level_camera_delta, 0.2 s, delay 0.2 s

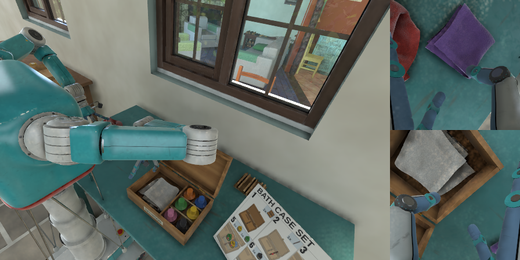R -144 659 570, 0 100 0, -81 -1 59, 58, tips 0 -35 123, 95 0 110, 0 36 123, -95 0 110. L -497 694 843, 36 90 -24, 74 -44 -51, 45, tips 0 29 123, 95 0 110, 0 -29 123, -96 0 108. Base. Camera 811, 6 61 79, 100 -10 0

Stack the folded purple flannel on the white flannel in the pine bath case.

R500500500500500500501t500500500i502500498m500501500r498500498 L480483509514499521499t500500500i502500498m500500500r501500500 B500500500
